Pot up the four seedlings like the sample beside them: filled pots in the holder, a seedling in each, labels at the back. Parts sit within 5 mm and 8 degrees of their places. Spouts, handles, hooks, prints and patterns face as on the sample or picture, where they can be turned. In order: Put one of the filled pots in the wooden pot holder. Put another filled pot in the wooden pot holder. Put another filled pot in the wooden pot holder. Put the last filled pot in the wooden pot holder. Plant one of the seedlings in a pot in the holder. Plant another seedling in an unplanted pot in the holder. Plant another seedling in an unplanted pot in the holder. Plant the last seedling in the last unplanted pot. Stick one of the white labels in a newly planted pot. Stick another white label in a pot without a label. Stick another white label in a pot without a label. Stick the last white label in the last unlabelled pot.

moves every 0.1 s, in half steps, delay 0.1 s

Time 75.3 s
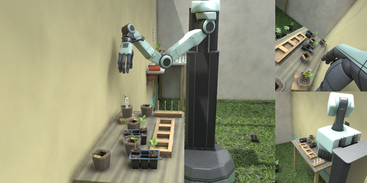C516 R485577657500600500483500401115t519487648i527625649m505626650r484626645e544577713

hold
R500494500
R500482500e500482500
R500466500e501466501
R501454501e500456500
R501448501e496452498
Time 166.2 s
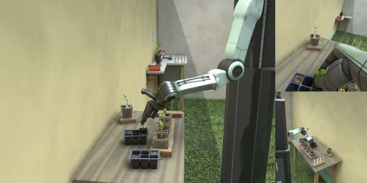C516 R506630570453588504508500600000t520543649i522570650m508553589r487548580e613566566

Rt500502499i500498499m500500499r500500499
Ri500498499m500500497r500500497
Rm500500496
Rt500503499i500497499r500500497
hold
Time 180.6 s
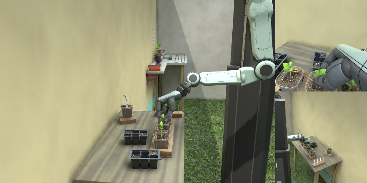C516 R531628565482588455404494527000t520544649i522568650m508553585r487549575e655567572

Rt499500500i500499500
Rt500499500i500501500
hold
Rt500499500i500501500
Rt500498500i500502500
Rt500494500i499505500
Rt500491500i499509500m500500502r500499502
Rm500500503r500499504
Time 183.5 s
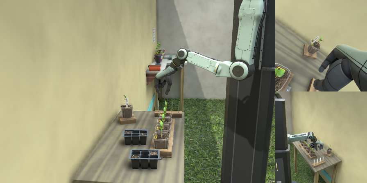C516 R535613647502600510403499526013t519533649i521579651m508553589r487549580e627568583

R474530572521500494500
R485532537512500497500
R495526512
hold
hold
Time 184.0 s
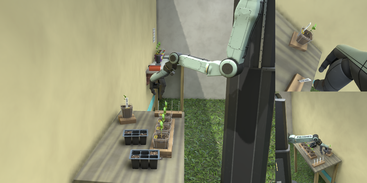C516 R530620660506598521403501526013t519533649i521579651m508553589r487549580e622567587

hold
R500502500
R500508500t500504500i500495500
R502518500t500505500i500494500
R502532500t500505500
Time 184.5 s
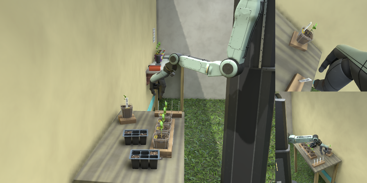C516 R530621660506597522403500526010t519535649i521576651m508553589r487549580e622567587

R502550500t500501500i500497499
R500552500t500503499i501496499m500500498r500500498
R500540500t500502500i500499500m499500500r499500500
R500522500t500502500i500498500m500500499r500500499
R500508500t500501500m500500498r500500498
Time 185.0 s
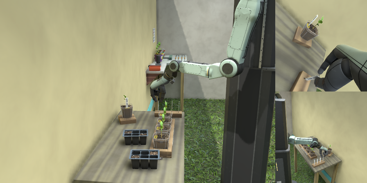C516 R531632660506598521403500526003t520540648i521571650m508553588r486549579e622567588

Ri500501500m500500501r500500501
hold
Rt500499500
Rt499502500i500497500
Rt500504500i501495500
hold
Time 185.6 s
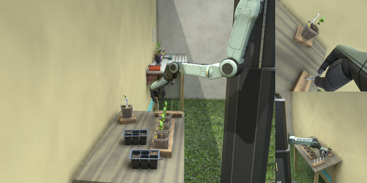C516 R531633660506597522403500526000t519542648i522569650m508553589r486549580e622567588

Rt500504500i500495500
Rt500503500i500495500
Rt500503500
Rt500501500i500498500
Ri500497499m500500499r500500499
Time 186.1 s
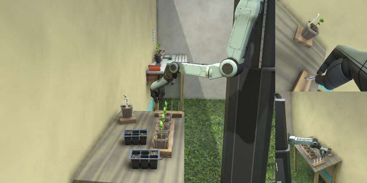C516 R531633660506597522403500526000t520546649i522564651m508553589r486549580e622567588

R500492500t500501499m500500497r500500497
R500478500t500503499i500496499
R500452498m500500497r500500497
R501422494
R498406476
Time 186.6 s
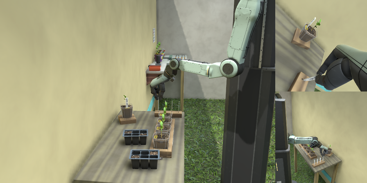C516 R531622659506597522403500526000t519545648i522563651m508553586r486549576e622567587

R496406448500502500500
R497418421
R496438401500502500500
R495450391500502502500
R494456387500502502500
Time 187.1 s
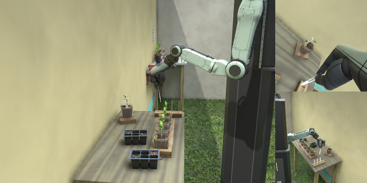C516 R530603641505597523404499527000t519545648i522563651m508553585r486549576e627568581

R495464389
R495474395498502500500
R495490419498502502500
R498514456
R499524484
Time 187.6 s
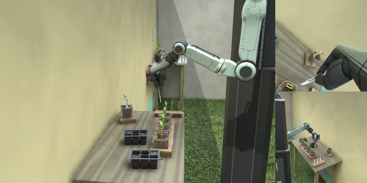C516 R528598615504597523404497529000t519545648i522563651m508553585r486549576e635569575

hold
hold
hold
hold
R502514500502502502500
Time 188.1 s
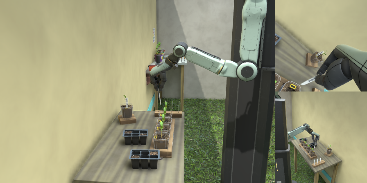C516 R528599614504597522404497529000t519545648i522563651m508553585r486549576e636569575

R504528500
R506538499502502504500
R506542499501502506500
R504544498t501503499i500498499m500500499
R502542500
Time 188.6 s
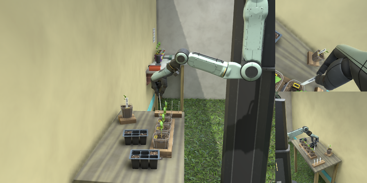C516 R530608614501597523405494531000t519545648i522563651m508553585r486549576e640569574

R502542500
R502540500
R500538500
R500534500
R502528498
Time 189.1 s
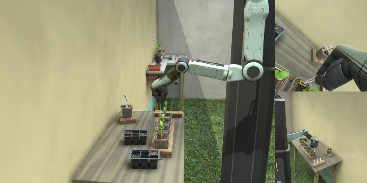C516 R530620614501597524405494531000t519544649i523561650m508553584r486549576e642568573

R502522498
R500514500
hold
hold
Rt501504499
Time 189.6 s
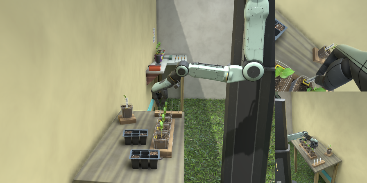C516 R530623614501597524405493531000t519544649i523561650m508553584r486549576e642568573

Rt500501500
Rt500499500
Ri500501501
Ri499503501
Rt500500499
Rt500497500i499504501
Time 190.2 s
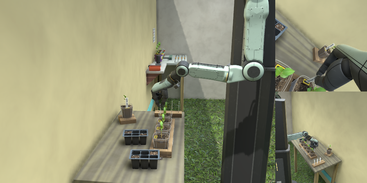C516 R530623614501597524405494531000t519542649i522562650m508553584r486549576e642568573

Rt500495500i499506501m500500502r500500501
Rt500497500i499509500m500500503r500500503
Ri499509501m500500504
Rt501502500i500504499m500500503r500500503
Rt500502500i500500499
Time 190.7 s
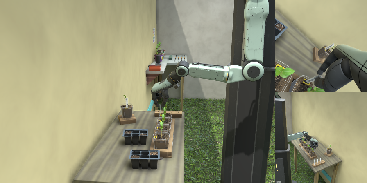C516 R530623614501597524405494531004t519538649i521571651m508553588r486549578e642568573

R500496500t500503500m500500501
R500484500t500503500
R500468500
R501440508
R504422522
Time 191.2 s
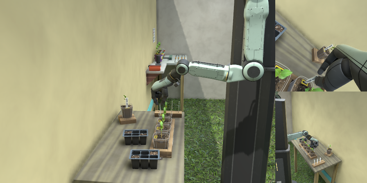C516 R530620614501597524405494530000t520542649i521570650m508553589r486549580e642568573

R514432553498498498500
R523454584498498496500
R527480605499498494500
R527500611499496494500
R529514611
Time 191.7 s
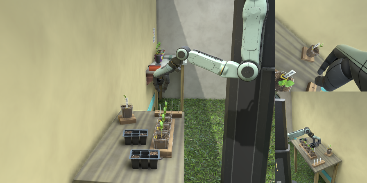C516 R535606634503598522404497529000t520543649i521570650m508553589r486549580e635569576

R527522607500498496500
R523542586500498496500
R517558564500498496500
R509554533
R503538510
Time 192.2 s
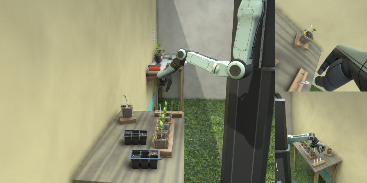C516 R541615657506598521403500526000t520543649i521570650m508553589r486549580e629568582

R502520498
R500506496
hold
hold
R500512500t500498500i500502500
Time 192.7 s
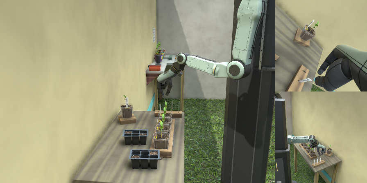C516 R541620658506598521403500526000t520543649i521570650m508553589r486549580e629568582

R502526500
R502542500t500498500i500502500
R502552500
R500546500
R500532500
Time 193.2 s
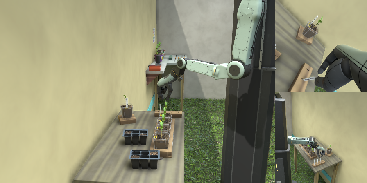C516 R542628658506598521403500526003t519541649i521572650m508553589r486549580e629568582

R500516500
hold
hold
Rt500502500i500499500
Rt500505500i500495500
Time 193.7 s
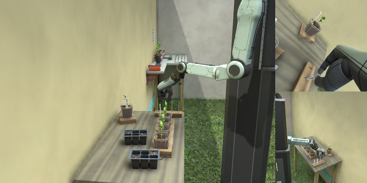C516 R542633658506598521403500526003t519540649i521572650m508553589r486549580e629568582

hold
Rt500505500i501495500
Rt500504500i501495500
Rt500504500i501495500
R500498500t500501500i500497500
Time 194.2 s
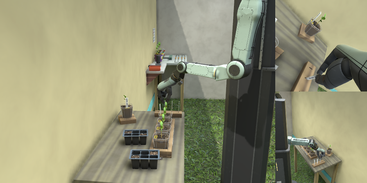C516 R542633658506598521403500526000t519547649i522565651m508553589r486549580e629568582

R500484500t500502499i500498499m500500499r500500498
R500466500m500500497r500500497
R498434498t501505499i501496499
R495408492m500500497r500500498
R482396472
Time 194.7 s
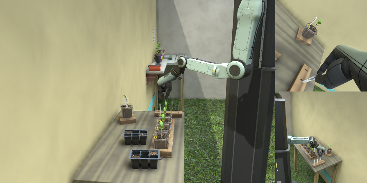C516 R541619657506597522403500526000t520547649i522565651m508553586r486549577e629568581

R468402451500502500500
R452424430
R441450411500502500500
R442468399
R451476391500502502500
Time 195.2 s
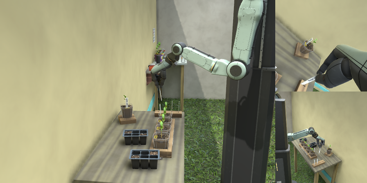C516 R528601637506597522404499528000t520547649i523564651m508553585r486549576e627568580

R465480387
R478480382
R492480379500502502500
R504484382
R509492388
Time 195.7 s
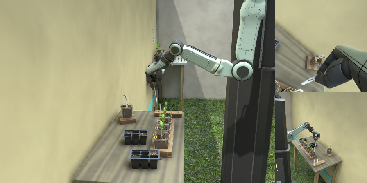C516 R524596605505597523405497530000t520547649i523564651m508553585r486549576e631569576

R510502401498500500500
R507518436
R502528474498500500500
R500520496
R500508500
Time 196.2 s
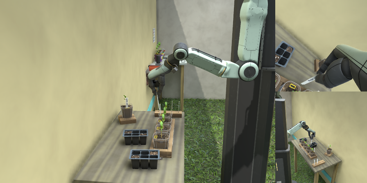C516 R525599590505597523405497530000t520547649i523564651m508553585r486549576e635569575

hold
hold
R502512500500500502500
R506528501500502504500
R508540501499502506500
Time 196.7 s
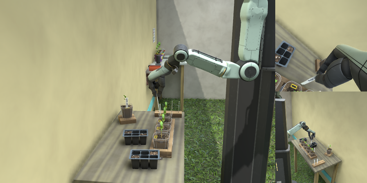C516 R526602590504597523405496531000t520547649i523564651m508553585r486549576e637569575

R508542499499500506500
R506542499500500504500
R504542498
R502542500
R500540500
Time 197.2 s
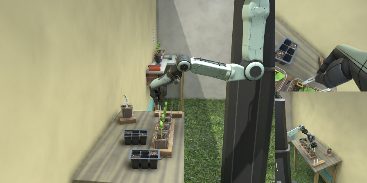C516 R527614590501597522405494531000t520547649i523564651m508553585r486549576e642568575

R500536500
R502534500
R502530500
R500522500
R500512500
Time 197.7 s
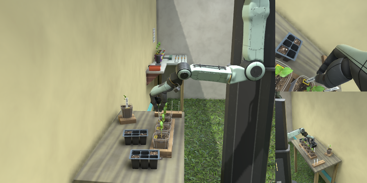C516 R527622590501597522405494531000t520547649i523564651m508553585r486549576e643568575

hold
hold
Rt501503499i500497499r500500499
Rt500501500i500499500r500500499
Rt500499500i500501500r500500501
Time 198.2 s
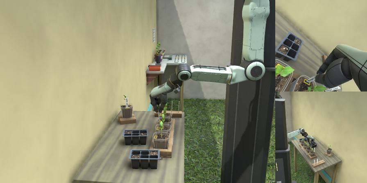C516 R527623590501597522405494531000t520547649i522565651m508553585r486549575e643568575

Rr500500501
Rt500499500i500501500
Rt500499500i500501500
Rt500497500i500503500
Rt500495500i499505500m500500501r500500501
Rt500497500m500500503r500500502
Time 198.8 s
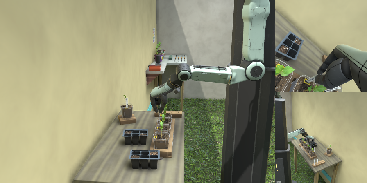C516 R527623590501597522405494531000t519545649i522567651m508553585r486549576e643568575

Ri499502499r500500503
Rm500500503
hold
R500498500
R500482500
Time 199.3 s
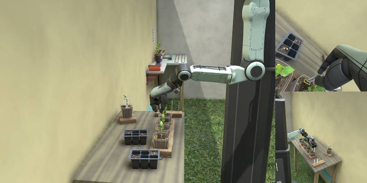C516 R527623590501597522405494531000t519542649i521570650m508553589r486549579e643568575

R500462502
R505432514
R511416531
R523438560500498498500
R533474587500498496500
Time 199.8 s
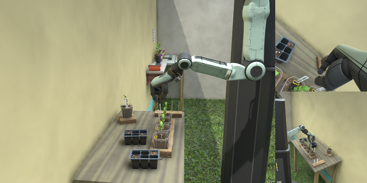C516 R528608595500598522405493531000t519542649i521570650m508553589r486549579e643568575

R538498600500498496500
R538508600500498496500
R536512597
R536514595500498498500
R538516596500498496500
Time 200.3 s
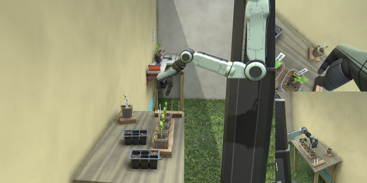C516 R540609624503598521404497528000t519542649i521570650m508553589r486549579e644568571

R538516600502498496500
R539516604502498496500
R539520604
R538528600502498496500
R526534570
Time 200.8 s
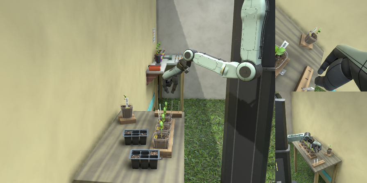C516 R551614652505598521403499526000t519542649i521570650m508553589r486549579e636569574

R513536533
R503526508
hold
hold
hold
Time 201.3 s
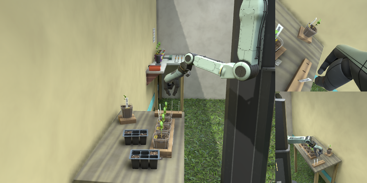C516 R552620656506597522403500526000t519542649i521570650m508553589r486549579e635569575

R502512500
R502528500t500498499i500502500
R502544500
R500552500t500498500
R500544500
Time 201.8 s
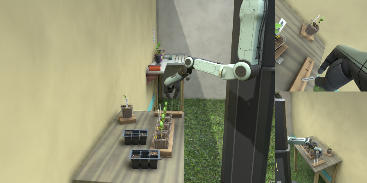C516 R552629656506597522403500526003t519540648i521572650m508553589r486549579e635569575

R500532500
R500516500500500500500
R500504500
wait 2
Rt500505500i500498500
Rt500506500i500496500
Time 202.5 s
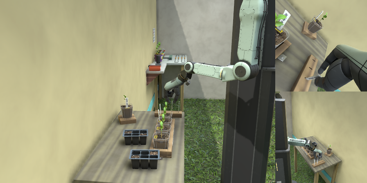C516 R552633657506597522403500526003t519540649i521572650m508553589r486549579e635569576

Rt500506499
Rt500506500i500496500
Ri500496500
Rt500504500i500496500
R500492500t500501500i500498500
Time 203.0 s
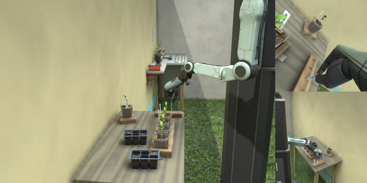C516 R552633657506597522403500526000t519548649i522567650m508553589r486549579e635569576

R500476500t501503499i501498499m500500498r500500499
R498450498m500500497r500500498
R495418494t501505499i501496499m500500497r500500497
R476406478t500504499m500500498
R450416456
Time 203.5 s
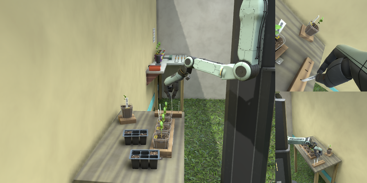C516 R551619655506597522403500526000t520549649i522567651m508553586r486549577e635569575

R427440438500502500500
R416462425
R415476415
R419478409500500502500
R426478403
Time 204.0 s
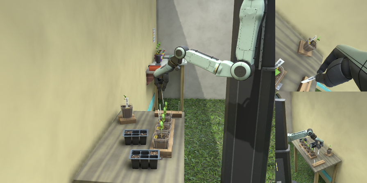C516 R533607638506597523404500527000t519549649i522566651m508553586r486549576e631569578

R436478398498502502500
R447478393498502502500
R459478388
R478478382500500502500
R496478381
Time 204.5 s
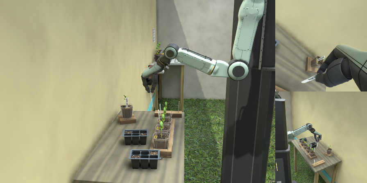C516 R516600607505597523404499529000t519549649i522566651m508553586r486549576e625568576

R510480380
R518480381498502502500
R522488385
R521496391
R517510417
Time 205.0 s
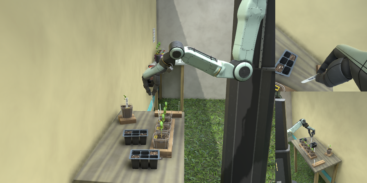C516 R519595577504597523405496530000t519549649i522566651m508553586r486549576e627568573

R510526457
R503528486
hold
R500504502500500500500
hold
